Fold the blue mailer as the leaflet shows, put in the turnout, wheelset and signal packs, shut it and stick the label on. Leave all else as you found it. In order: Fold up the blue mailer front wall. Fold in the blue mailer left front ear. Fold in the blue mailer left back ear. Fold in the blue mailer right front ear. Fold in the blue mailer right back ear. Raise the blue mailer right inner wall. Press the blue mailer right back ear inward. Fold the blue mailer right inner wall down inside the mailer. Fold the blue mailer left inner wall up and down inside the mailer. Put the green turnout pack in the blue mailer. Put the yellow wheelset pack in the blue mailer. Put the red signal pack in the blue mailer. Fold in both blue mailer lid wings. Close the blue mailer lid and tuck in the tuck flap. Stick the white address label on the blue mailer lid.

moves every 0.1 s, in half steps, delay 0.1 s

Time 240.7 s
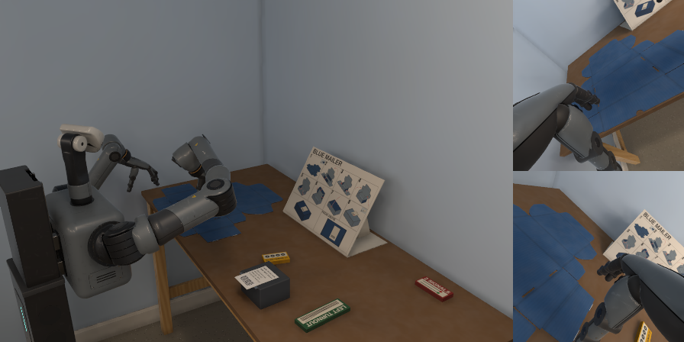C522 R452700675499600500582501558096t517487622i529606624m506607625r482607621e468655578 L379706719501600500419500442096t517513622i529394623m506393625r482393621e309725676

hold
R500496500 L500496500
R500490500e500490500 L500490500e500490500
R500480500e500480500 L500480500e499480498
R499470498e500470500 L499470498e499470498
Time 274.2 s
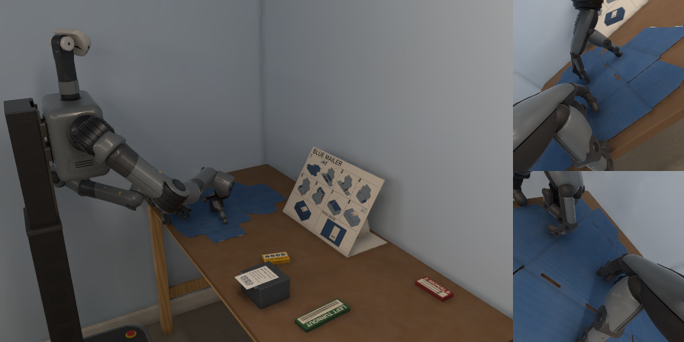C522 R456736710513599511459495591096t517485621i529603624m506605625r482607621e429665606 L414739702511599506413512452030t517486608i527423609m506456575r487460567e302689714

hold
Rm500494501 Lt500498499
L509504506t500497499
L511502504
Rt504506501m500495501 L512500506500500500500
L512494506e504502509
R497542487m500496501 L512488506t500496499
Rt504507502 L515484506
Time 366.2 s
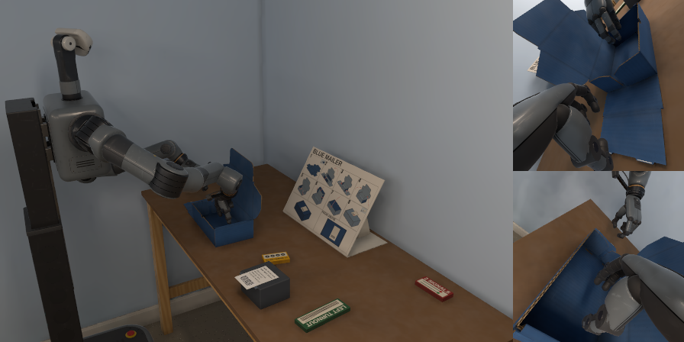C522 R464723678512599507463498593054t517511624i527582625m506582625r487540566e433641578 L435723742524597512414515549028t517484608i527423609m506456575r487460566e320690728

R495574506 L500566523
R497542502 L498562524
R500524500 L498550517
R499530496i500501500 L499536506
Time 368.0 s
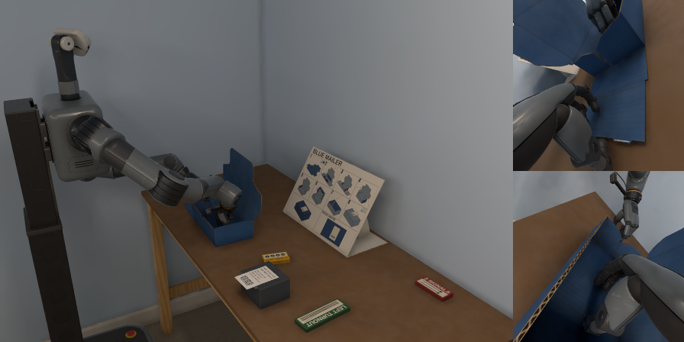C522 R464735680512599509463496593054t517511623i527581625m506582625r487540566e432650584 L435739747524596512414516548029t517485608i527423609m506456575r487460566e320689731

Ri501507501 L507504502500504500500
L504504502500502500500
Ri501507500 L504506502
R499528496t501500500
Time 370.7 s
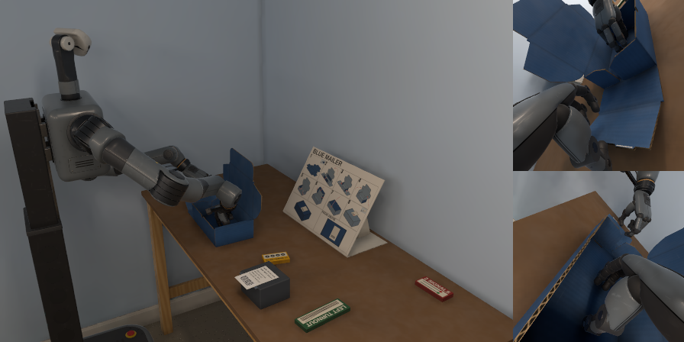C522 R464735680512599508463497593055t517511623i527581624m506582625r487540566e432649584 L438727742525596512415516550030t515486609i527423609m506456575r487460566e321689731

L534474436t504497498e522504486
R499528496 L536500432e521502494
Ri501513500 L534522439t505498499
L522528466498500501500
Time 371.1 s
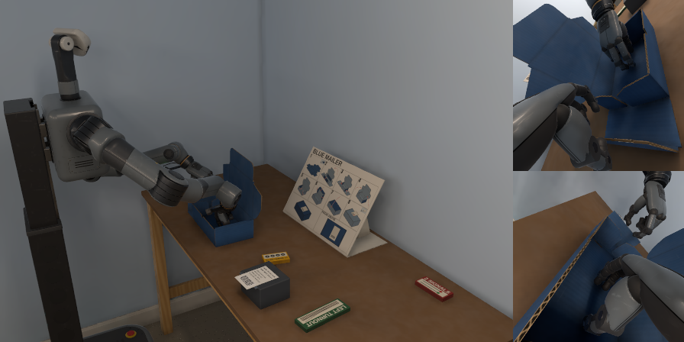C522 R464735680513599509463497593054t517512623i527582625m506582625r487540566e432650584 L444720729525596512415516550026t517482607i527423609m506456575r487460566e326690730

R499528498 Lt502503501
hold
Rt502496501 Lt500507502
Rt502495501 L504506505t499504501
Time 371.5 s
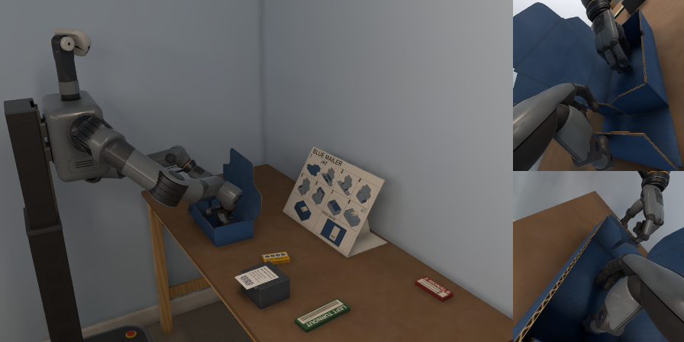C522 R464735679512599508463497593054t517512623i527583625m506582625r487540566e432650584 L445723726524596511415515551027t519483607i527423609m506456575r487460566e328690728

R499528498i501510500 Lt499503501
L504502502
R498530494t500505500i500501500m500497500 L507504502t499501500
R498528494t500513499i500495500m500494499r500500498 Lt499500500
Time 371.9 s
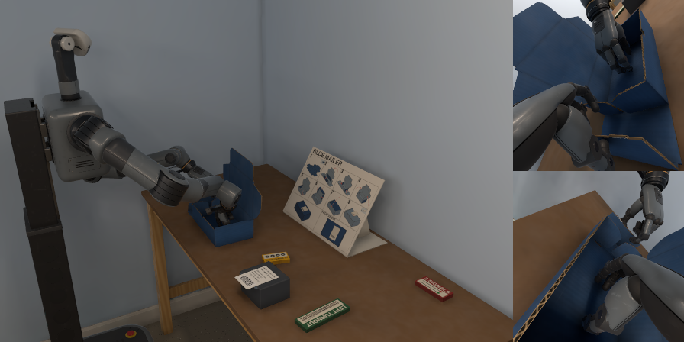C522 R464735680512599508463497593058t518511624i527587625m506582625r487540566e432649584 L445723726525596511415516550031t518487608i527423609m506456575r487460566e327690728

Rt501522497i499490500m500490498r500500497 Lt499499500
Ri499489500 Lt500498499
Rt501512499m500498500r500500497
Rt500495501i499493500m500504501r500500497 L504502502500504503500t500499500i500505500
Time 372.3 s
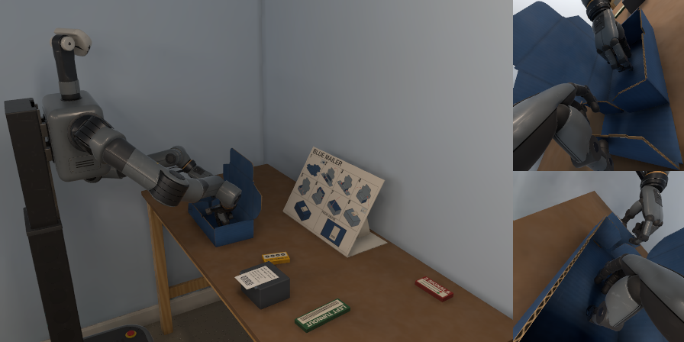C522 R463735681512599509463496593033t518529622i527584624m506573623r487540563e432650584 L445723727525596511415516550030t517486608i527423609m506456575r487460566e327690728

R501528489t499482502i500498500m500509501r500500504 L502504503499510506500
R503528488t499479502m500508501 L501504504500514507500t500501500i500505500
R503530485t499476502 L501504502501510504500i500505500
Rt499476501 Li499505500
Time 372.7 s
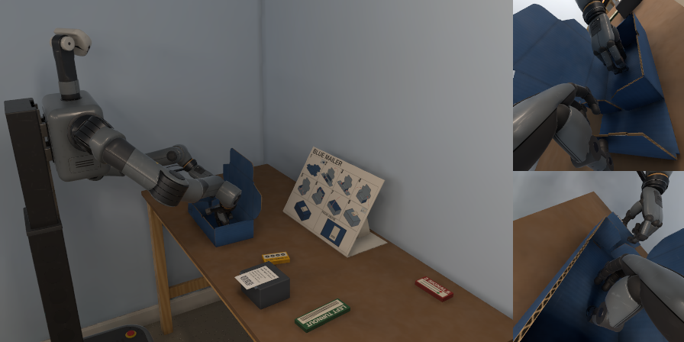C522 R463735681512599509463496593041t517524622i527582624m506581624r487540566e432650584 L445724728522597510418513556027t517485608i526428609m506456575r487460566e329689731

Rt499475500i500500501 Li499505500
Rt500475500 Li499505500 B500500500
Rt501480499 L504502499500504503500i499505500
L502504503501508504500i499505500
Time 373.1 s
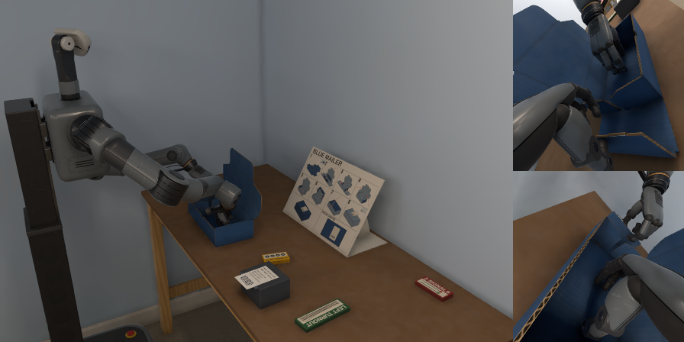C522 R464735681512599509463496593064t516503623i527584625m506582625r487540567e432650584 L445724727522597509419513557024t517486608i526434609m506456575r487460566e329689732

Rt501496500 L500504507500512507500i499505500
Rt501502501i500496501 L500506507500516507500i499505500
Rt501505501 L499506506500516507500i499505500
Rt501507501 L499504506500516507500i499505500
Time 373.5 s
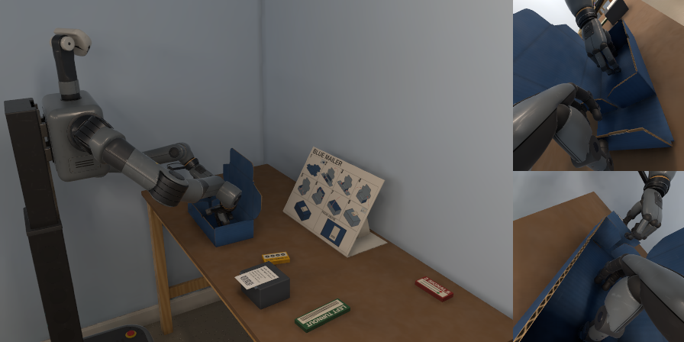C522 R464735681512599509463495593069t516498623i527584625m506582625r487540567e432650584 L444724728519598508425509565021t517486608i525441609m506456575r487460566e331688736

Rt501509500i500495500 L500504507500518510500i499505500
Rt501511500 L500506507500518510500i499505500
R500530493t501513500i499493500 L500506507499516508500i500505500
Rt502514500 L499506506499516508500t500495500i500503498m500500499
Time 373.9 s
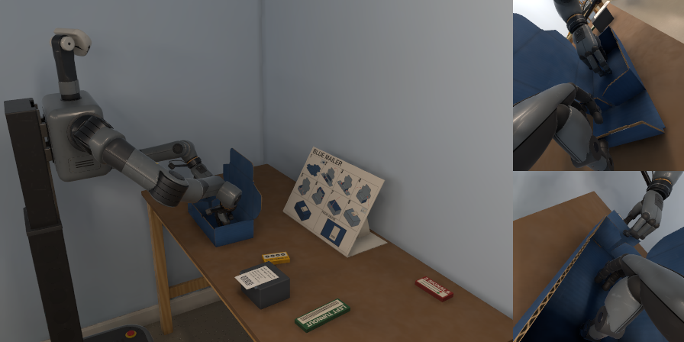C522 R464735680512599509464496593066t516502623i527586625m506582625r487540567e432650584 L442725729514599506433505574018t517486608i524447609m506456575r487460566e334685741

Rt502513500i499492500 L501504504500518507500t501490499i500506495m500500497r500500497
Rt502513500i499491500 L501504504502518509500t501485497i499509492
L500504507502516509500t501487496m500500497r500500497
Rt503512500i499490500 L500506507499516508500t500487496i499510495m500500497r500500497
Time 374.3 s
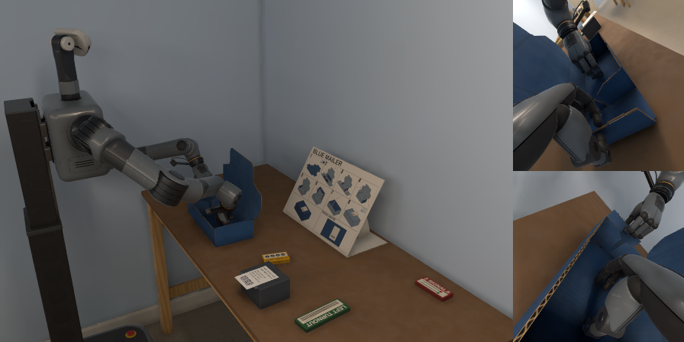C522 R464735680512599509463496593059t516508623i527585625m506582625r487540567e432650584 L441725730509599506443500582002t518474607i524455603m506456573r487459564e338683745

Rt503512500 L499506506499518508500t500488496i499509497m500500497r500500497
Ri499490500 L501506504500518510500t500488496i499510496m500500497r500500497
Rt503511500i499489500 L501506504500512507500t501487494i499511493m500500497r500500497
Lm500500497
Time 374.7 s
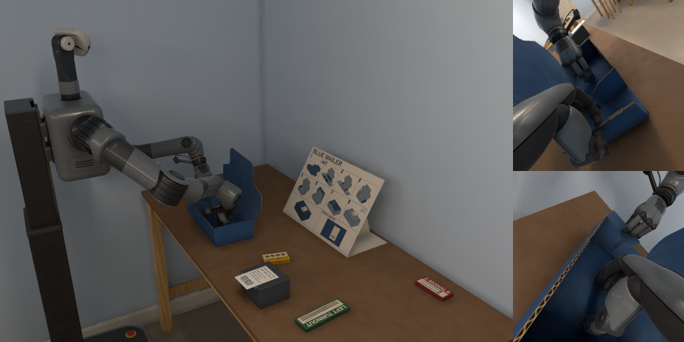C522 R464735680512599508463497593056t516511623i527585625m506582625r487540567e432650584 L440726731504600505454498589000t518471608i524455606m506456569r487459560e342681748

R500528490i499488500 L502504503501502502500m500500497r500499498
Rt503509500 Li499512491m500500497r500499498
Rt503508500i499487500
L504500502500500500500
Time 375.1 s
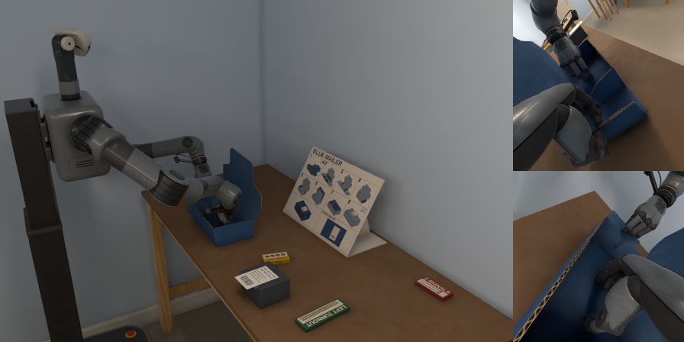C522 R464735680512599508463497593054t517513623i527585625m506582625r487540567e432650584 L440726731503600505455497589000t519471609i524455606m506456565r487459557e343680748

Rt503507500 L504486502495500496500i499511491m500499498r500499499
Ri499487499 L504470502489502496500
Rt502506500i499487499 L506460498485502494500
Rt502504501 L510452490485502494500
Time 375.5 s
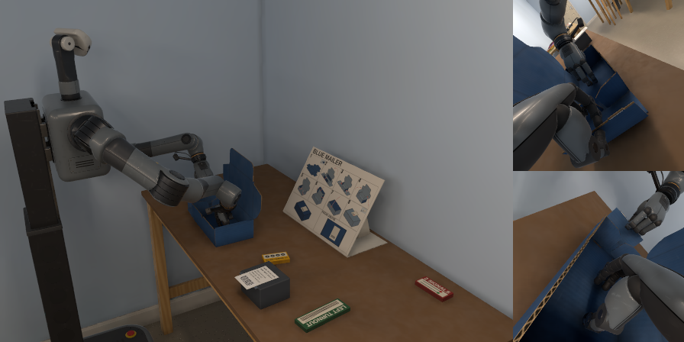C522 R464735681512599508463497593051t518515623i527582625m506582625r487540567e432650584 L440721731506600499455503589000t519470609i524455606m506455563r486458556e342680749

L514452479
Rt501502500 L518454468500500500500
Rt501501500i499493499 L523462457509500506500
Rt501500500i499494499 L527470449517502509500i499512490
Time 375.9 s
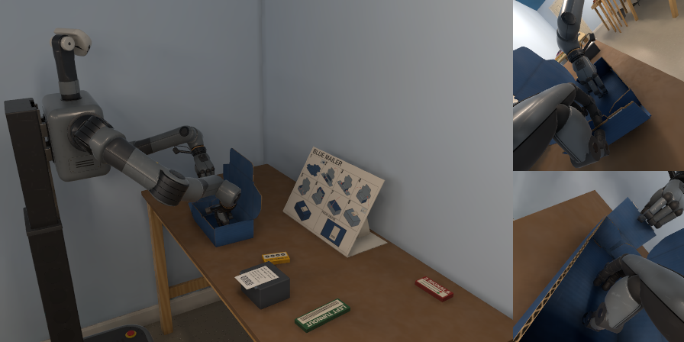C522 R464735681513599508463497593049t518515624i526579625m506582625r487540567e432649584 L442712726508600495454508589000t519470608i524455606m506455563r486458556e343680749

Rt501500500 L529480445524502512500
Rt500499500i500496500 L529488445525500513500e554488479
Rt500498500i500497500 L528496448525500513500
Rt500498500i500498500 L526502452523502510500
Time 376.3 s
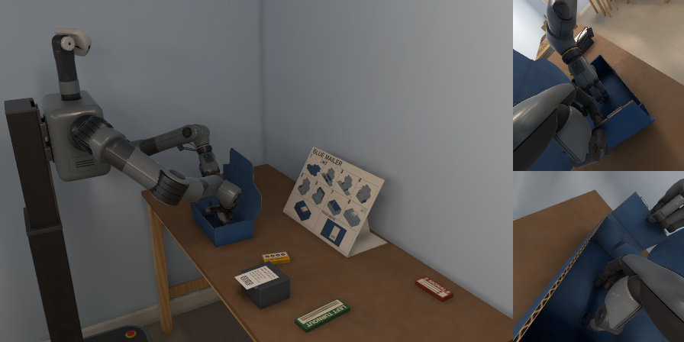C522 R463735681513599508463497593049t518514624i526578624m506582625r487540567e433650584 L447708716499599512455489588000t518470608i524455606m506455563r486458556e354677746

Rt500497500i500499500 L517504472515502506500
Rt500496501 L508504491
Rt499495501i500500501 L504504499
Rt499494501 Li499513488
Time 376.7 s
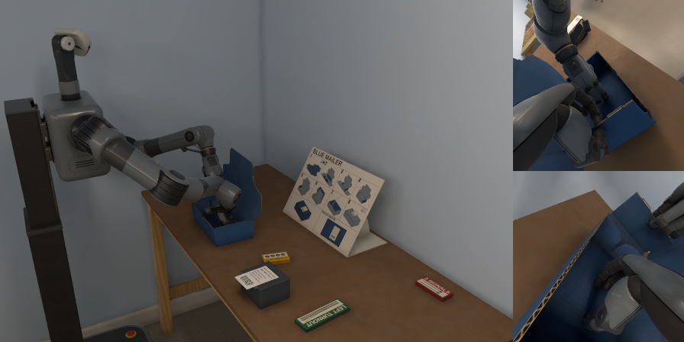C522 R464735681513599508464497593049t518515623i526579624m506582625r487540567e432650584 L449708711496598522455479587000t518470608i524455607m506455563r486457556e360675743

Rt499493500i500501501 L501504504496502501500t500491496i499510492
Rt499493500i500503501 L492500526490502497500t500497499i500503498
Rt499492500i500504501 L482492546485500494500t500501500i500499500
Rt499491500i500504500 L480480556478500491500t500502500i500499501
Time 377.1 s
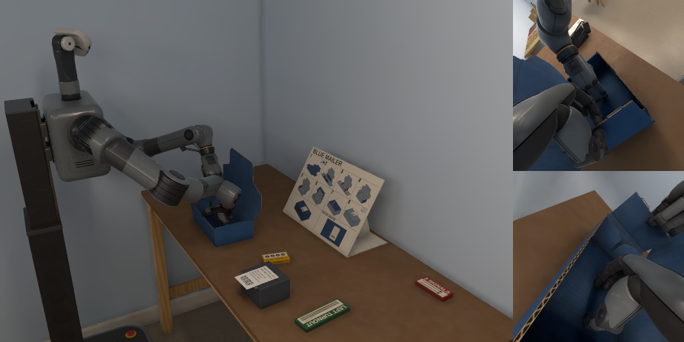C522 R464735681512599508464497593049t518515624i526578625m506582625r487540567e432650584 L448707714498598517455483588000t518470609i524455607m506455563r486457556e358676744

Rt498490500i500505500 L482472552477500487500t500502500i500498501
Ri501505500 L484470548483496478500t500503500i500498501
Rt499490500i501506501 L484472542488492471500t500505499i501487501m500501505r500501504
Ri501507501 L485474539491492469500t500509499i502481501m500500506r500501505
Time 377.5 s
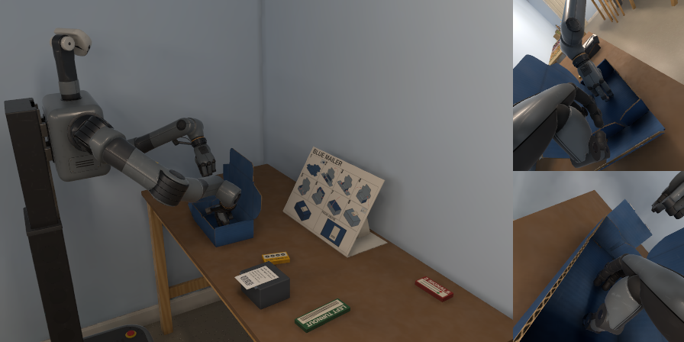C522 R464735681512599508464497593051t517513624i526579624m506582625r487540567e432650584 L443701725511599503453503588003t518473609i524452608m506455563r486458556e347678749

Ri501507501 L488476537493492470500t499513501i502478501m500500506r500500506
L495488524495494484500i501483501m500500506r500501506
Ri501507500 Lt500504500m500500505r500501505
Rt500498500 L506504501t500499499m500501505
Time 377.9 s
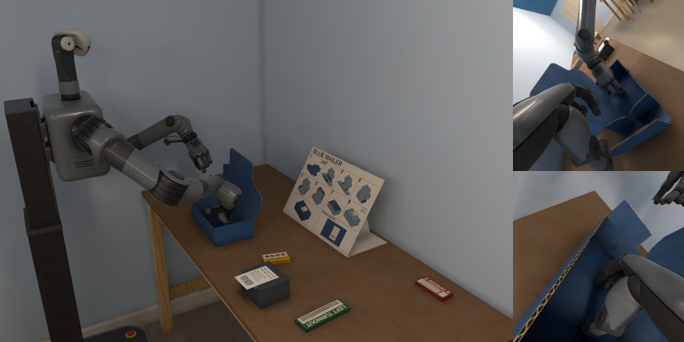C522 R464735680512599509463496593059t516506624i527580625m506582625r487540567e432650584 L441696731528596500450515585028t517486609i526428609m506456571r487459564e335681749

Rt501500500i501508500 Lt500496499
Rt501500500 L504502502500500500500r500500501
Rt501501500 L504502502t500500504i500496506m500500506
Rt501501500i501508501 Lt500509512i501485514m500497523
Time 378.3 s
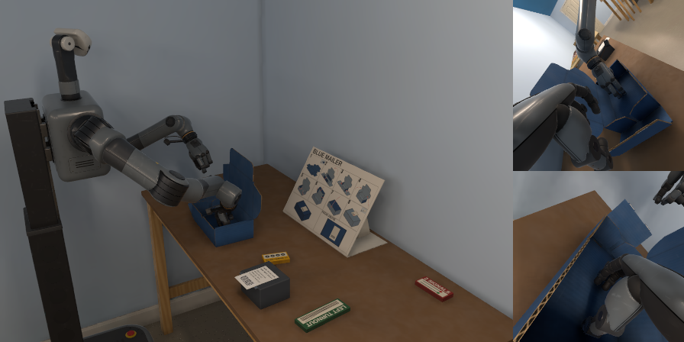C522 R464735680512599508463497593058t516507624i527582624m506582625r487540567e432650584 L441696731528596500450515585025t517483608i526426610m506457575r487459566e335681749

Rt501502500 Lt500522514i502475514m500474542
Rt501503500 Lt500526509i502477507m500442542
Lm500441526
Rt502503500 Li501495500m500465507
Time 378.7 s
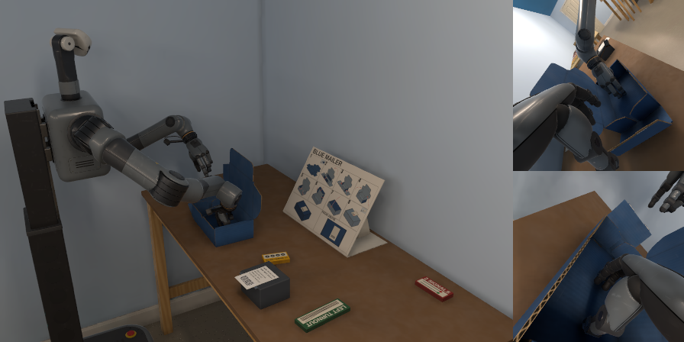C522 R464735680512599509463496593058t516508623i527583625m506582625r487540567e432649584 L441696730528596500450515585080t517506623i529399624m506420623r487459567e335681749

Rt502504500 Lt500504499i500496499m500484499
hold
Lt500502500m500496500
Rt502505500 Li500499500
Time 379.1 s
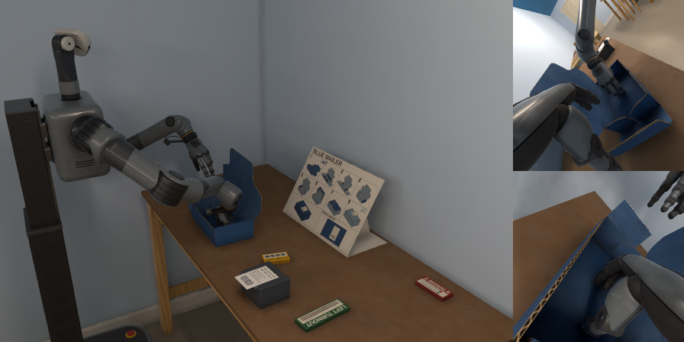C522 R464735680512599509463496593058t516509623i527583625m506582625r487540567e432649584 L441696730528596500450515585096t517512622i529395623m506393624r487459567e335681749

hold
Rt502506500
Ri501506500 Lt500499501i500504502m500501500
Rt502506500 L489504516t500494502i499511501m500507500
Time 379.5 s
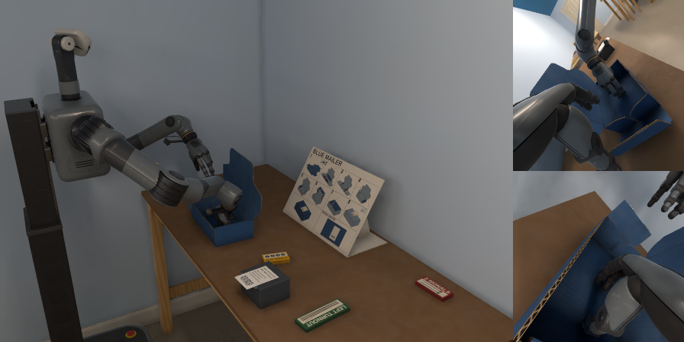C522 R464735679512599509463496593057t516509623i527583625m506582625r487540567e432649584 L441696730528596500450515585096t517513622i529394623m506393625r487459567e335681749

Rt502506500 L468508534t500489502m500512500
Rt502506500 L454510545t500488501i499512500m500511500
Rt502507500i500505500 L451510548t500488500i499512500m500511500e452502504
L461514548t500490500i499512500m500512500
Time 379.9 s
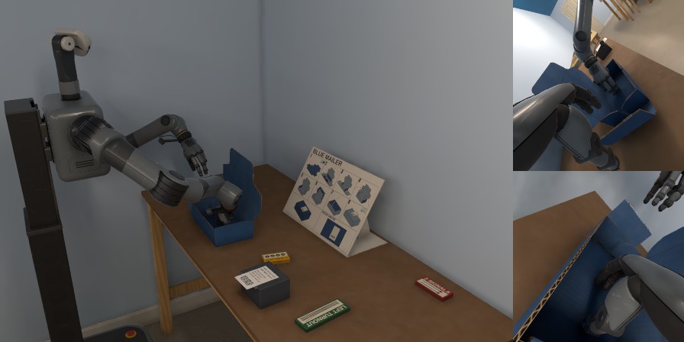C522 R464735679512599509463496593057t516510623i527583625m506582625r487540567e432649584 L433697737528596500450515585078t517501624i528408625m506405625r487459567e329681750

Ri500505500 L475522549t500489500i499512500m500512500
L483526551t500487500i499510500m500512500
Rt503507501i500504500 L485528549t500489500i500505500m500511500
L491540534t500492500i500504500m500505500
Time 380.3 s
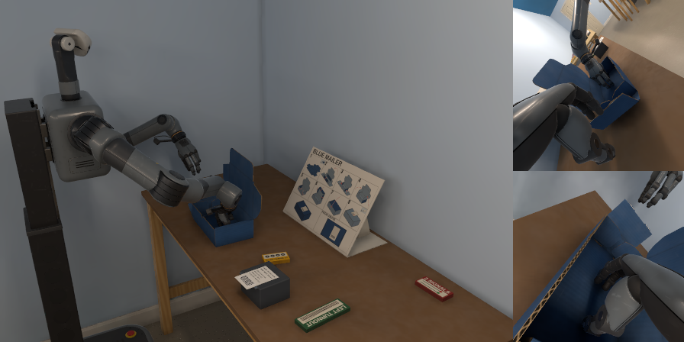C522 R464735679512599508463497593057t516510623i527584624m506582625r487540567e432649584 L427701747528596500450515585050t517487624i526422625m506419625r487459567e322681751

Rt503508501 L500554513t500498500m500504500
R496528498i500503501 L508560491t500502500i500501500m500501500
Rt503508500 L515558481t500492499i500505500m500506499r500500499
L519546473500500500500t500498500i500501500m500501500r500501500
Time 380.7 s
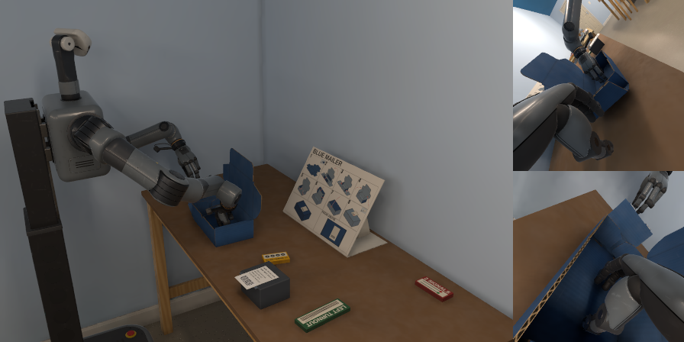C522 R464735680513599508463498593056t517510624i527583624m506582625r487540567e432649584 L426712749528596500450515585043t517484624i526425625m506424625r487459567e320682750

L520530467497500500500i500499500
L526506452493502500500i500498500m500498500r500500501e519512478
Rt502507499 L535484438490504503500
R498528497 L537478436490504503500
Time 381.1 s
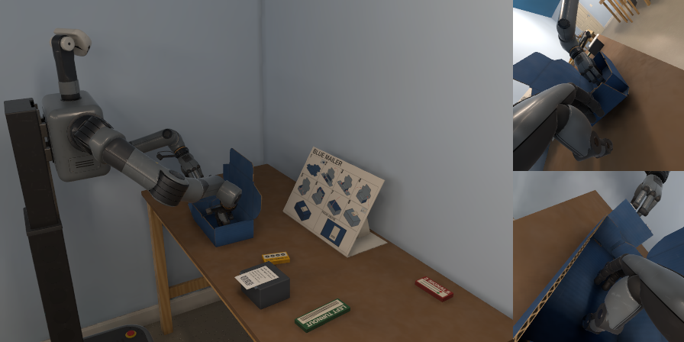C522 R464735680513599508463497593054t518512624i527583625m506582625r487540567e432649584 L430716739528596496450518585039t517481624i526425625m506426625r487460567e322684746

Rt501506499 L531484448487504503500
L525492461484504502500
Rt501504500i500503500 L523498465484506502500
Rt500503500 L524502466484506502500
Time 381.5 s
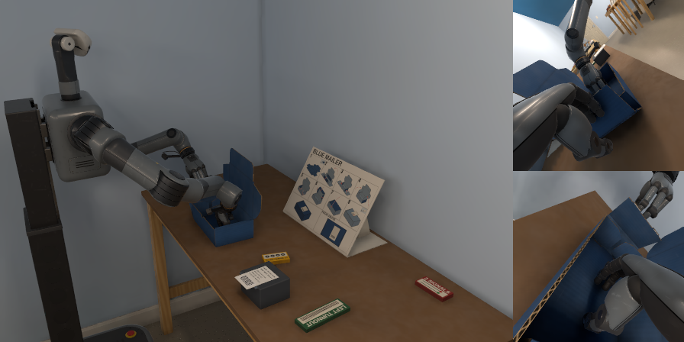C522 R464735680512599508463497593052t518514623i527583625m506582625r487540567e432649584 L436713728526596486453525584039t517481624i526425625m506426624r487460567e329685744

Rt500502500 L524504466484506502500m500499501
Rt500501500i500503501 L523506470483506501500i500499500m500499500
L519510475483506501500
Rt499500501 L515512481482506503500i500498500
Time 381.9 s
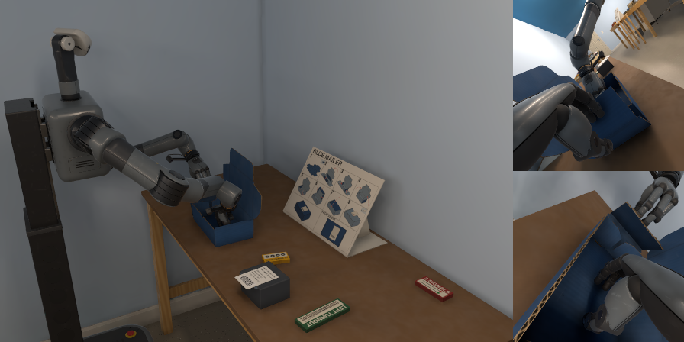C522 R464735680512599508463497593052t518514623i527582625m506582625r487540567e432649584 L440713720524593473457535583039t517481624i526426625m506425625r487460567e334685742

L515514483484506502500
L513516487486504501500i500497500
Rt499500500 L511516489489502499500
Rt499499500i500505500 L510516490492500496500
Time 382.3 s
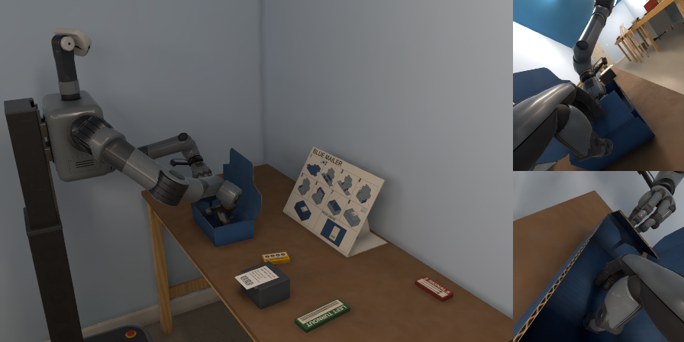C522 R464735680512599508464497593052t518513624i527581625m506582625r487540567e432649584 L442715716522590462459544580040t517481624i526425624m506424624r487460567e338685741

L509518488495500496500
Rt498498500i501506500 L508520491
L508520494
L508520497501500502500i500501501
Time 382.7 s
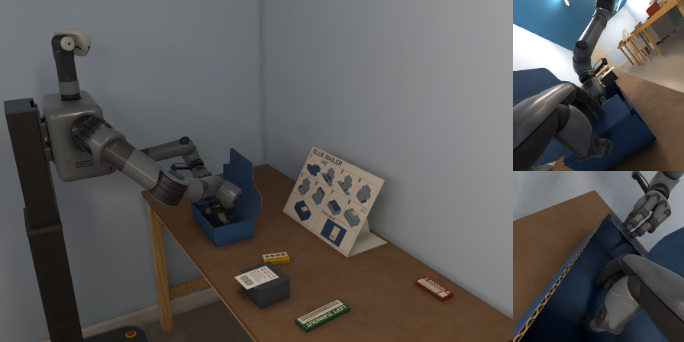C522 R464735680512599508464497593052t518513624i527581625m506582625r487540567e432649584 L443718714524588459461548579041t517481624i526424624m506425624r487460567e339686739

Rt498497500 L508522497502500503500i500501500m500500501
L508522497509500506500
Rt498496500i501507500 L506524495516500508500
L507524492521500511500
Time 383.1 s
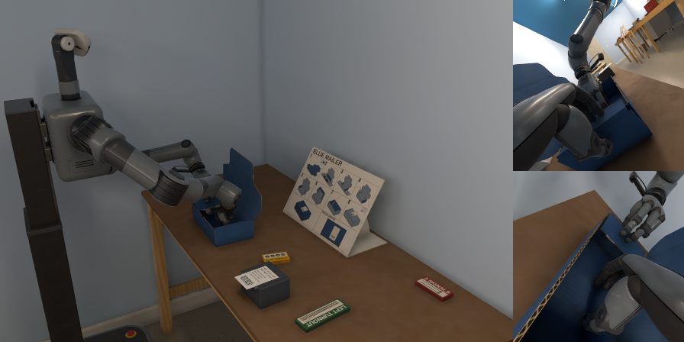C522 R464735680512599508464497593052t518513624i527581625m506582625r487540567e432649584 L444722713522590463460543581041t517481624i526425625m506424625r487460567e340686738

L507526492525498513500
Rt497495500 L506526495521498511500m500503500
Ri501507500
R499530496i501507500 Li500502501m500505501
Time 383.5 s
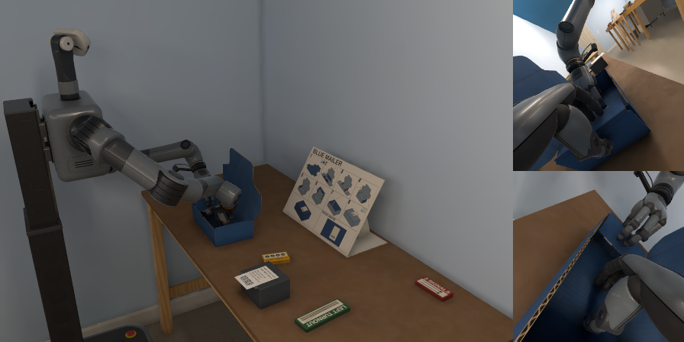C522 R464735680513599508464497593053t516512624i527582624m506582625r487540567e432650584 L445722711518595475457530585042t517481624i526424624m506422624r487460567e342685739

Rt499495500 L502528506
hold
L504520505502500506500i500503500m500505502
Ri501508501 L502512503501500504500m500506501
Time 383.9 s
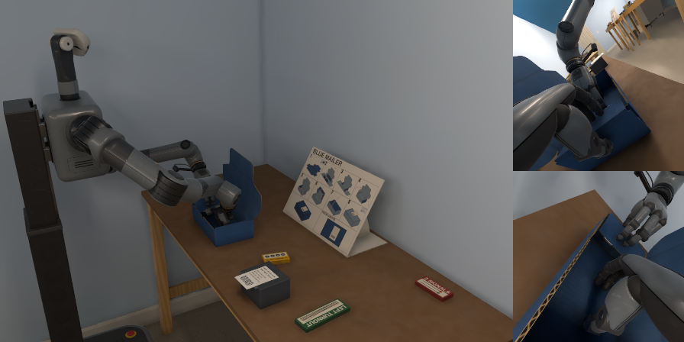C522 R464735680513599508464497593054t516511624i527582624m506582625r487540567e432650584 L444722711518595475457531585042t517482624i526424625m506423624r487460567e342685739

L504502502501500504500i500503499m500506501
L504494502500500503500
Rt500496500 L506494498m500505500
Ri501509500 L507500492502500503500i500499500m500503499
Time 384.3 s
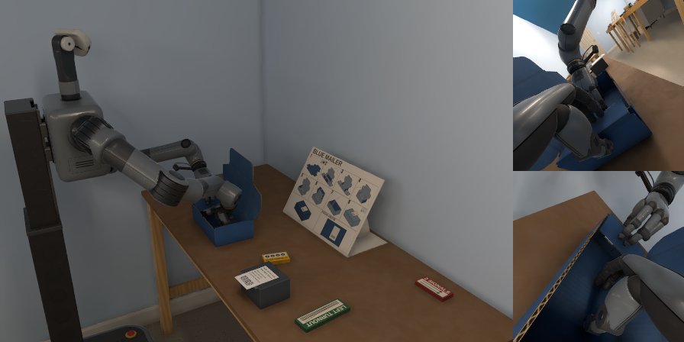C522 R464735680512599508464497593054t516511624i527581625m506582625r487540567e432650584 L445721711517595474457531585040t517483624i526427624m506426626r487460567e342685739

R498528494 L510504487505500504500i500498500
L510506487t500497499m500501499
Ri501510500 L510514490508500504500
L506524495513500507500t500496499m500500499
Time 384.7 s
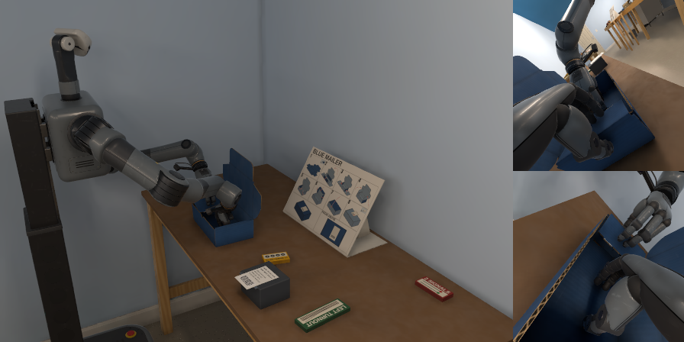C522 R464735680512599508463497593054t516511624i527581625m506582625r487540567e432650584 L446721709516596476457528586041t517483624i526425624m506427625r487460567e343685739

L506526498513500507500m500500499
Ri501510500 L504522499510500507500m500499499e507500492
Rt501496500 L504520502509500506500m500499500
Ri501510500 L504518502508500504500m500499500
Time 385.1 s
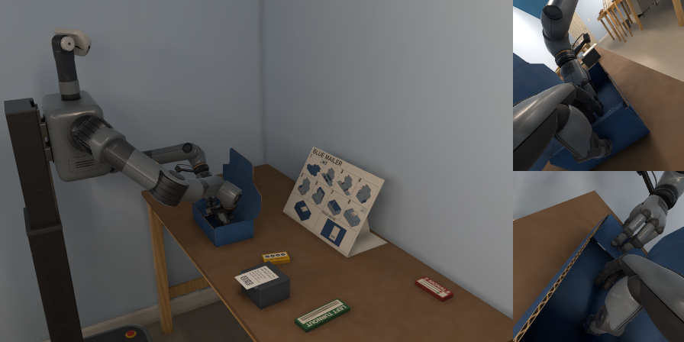C522 R464735680512599508463497593055t516510623i527582625m506582625r487540567e432650584 L446725708511598485456518588039t517481623i526425624m506426624r487460567e345684738

Rt501497500 L504514502505500504500
Lt501499500
Ri501510500 Lt501499501m500500501
Rt501498500
hold
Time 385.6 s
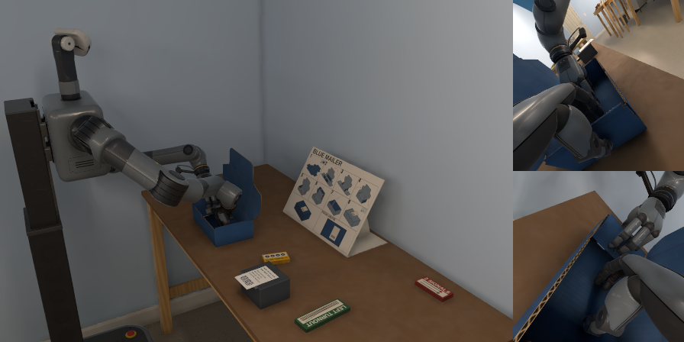C522 R464735680512599508463497593056t516510623i527582625m506582625r487540567e432650584 L446727708509599489456514588040t517481623i526425624m506425624r487460567e346684738

L502502506495500496500
L497500512488500494500t500499500i500500501
L496498518482500493500
Rt502498501 L494496522482500493500
